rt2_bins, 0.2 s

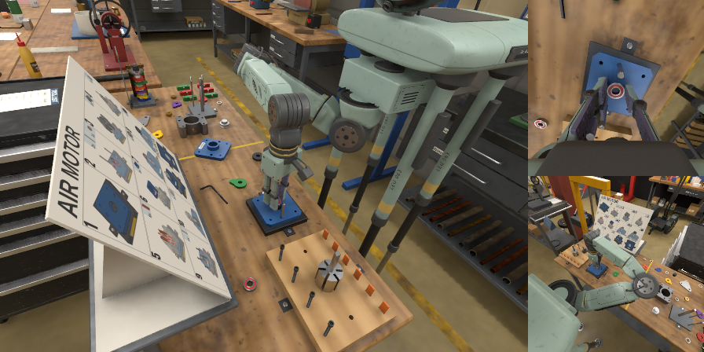R 522 83 33, 0 -1 -100, -96 -29 0, 28. Base. Camera 812 504 524, -39 -66 -64, -89 46 7

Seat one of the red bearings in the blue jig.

0 128 128 127 128 128 128 255 128 128 128
